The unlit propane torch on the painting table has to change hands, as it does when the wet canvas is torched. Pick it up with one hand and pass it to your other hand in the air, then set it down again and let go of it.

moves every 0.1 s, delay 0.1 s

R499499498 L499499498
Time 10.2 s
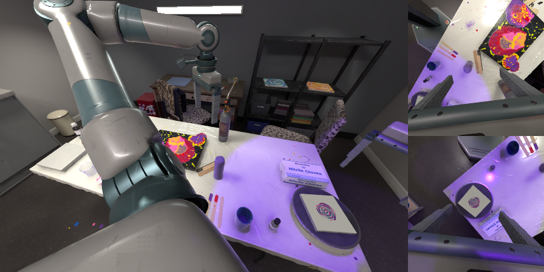C541 R625594308500600500452500588128e631538223 L503579379500600500452500588128e419503361

R499499500500501501500 L498502504499499500500
R497500502501503503500 L495506514498496499500
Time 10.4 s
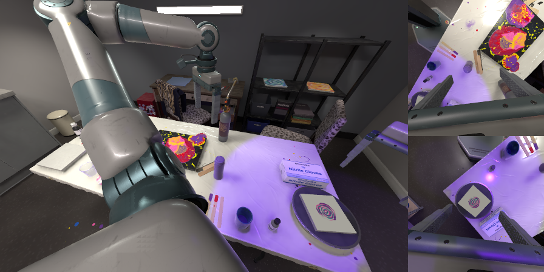C541 R625594308500600500452500588128e631538223 L503579379500600500452500587128e419503361

R495501506502506505500 L491512528495492499500
R493502510502508507500 L486518542493487498500
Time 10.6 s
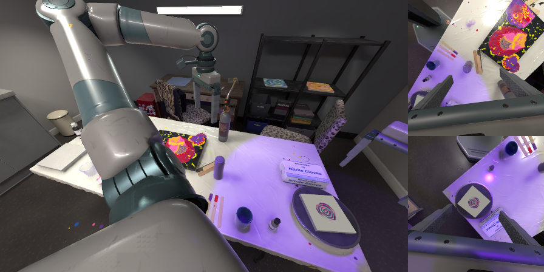C541 R625594308498600500453499588128e630538224 L502581381500600498450502586128e419504362

R491502513503510509500 L482522550490483498500
R490503514503511510500 L480525554489481497500
